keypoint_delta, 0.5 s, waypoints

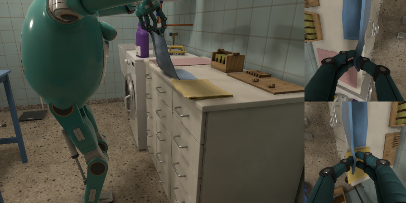R 34 39 1073, 41 91 9, 89 -42 19, 0, tips 0 -9 147, 12 8 148, -12 7 147. L 0 46 1275, 40 91 9, -89 41 -19, 0, tips 0 7 147, 12 -6 147, -12 -5 147. Base. Camera 1133, 0 34 94, 100 1 0

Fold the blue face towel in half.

R521560497490504497490505497t500516492i500487494m500488495 L516550496489504497490506496t500483492i500513494m500512494 B500500500
